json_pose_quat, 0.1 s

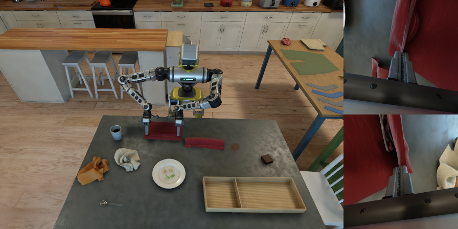R 403 -304 27, 62 1 -79, 79 1 62, 2. L 401 -57 28, 61 0 -79, -79 -1 -61, 2. Base. Camera 1450 -19 1210, -73 -6 -68, -7 100 -1
{"right": {"position": [0.403, -0.304, 0.027], "rotation": [0.228, 0.664, 0.673, 0.233], "gripper": 0.002}, "left": {"position": [0.401, -0.057, 0.028], "rotation": [0.227, -0.671, 0.667, -0.229], "gripper": 0.002}, "base": [0.000, 0.000, 0.000]}

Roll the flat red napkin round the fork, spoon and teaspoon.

{"right": {"position": [0.402, -0.306, 0.026], "rotation": [0.229, 0.666, 0.672, 0.229], "gripper": 0.003}, "left": {"position": [0.400, -0.056, 0.027], "rotation": [0.231, -0.672, 0.666, -0.228], "gripper": 0.003}}
